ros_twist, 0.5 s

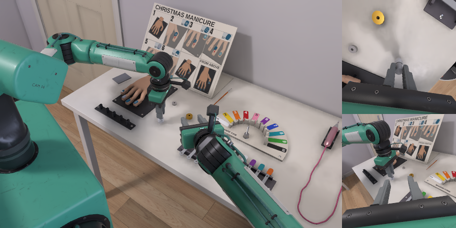R 510 33 185, 39 87 -31, 91 -41 0, 40. L 541 239 51, -1 1 -100, -84 -55 1, 16. Base. Camera 63 -448 793, 45 59 -67, 79 -61 0

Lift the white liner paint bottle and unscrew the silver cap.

right_twist: {linear: {x: -0.001, y: 0.001, z: -0.001}, angular: {x: 0.00, y: 0.00, z: 0.00}}
right_gripper: {position: 0.040}
left_twist: {linear: {x: 0.002, y: -0.018, z: 0.154}, angular: {x: 0.00, y: 0.00, z: -0.05}}
left_gripper: {position: 0.011}
cmd_vel: {linear: {x: 0.000, y: 0.000}, angular: {z: 0.000}}
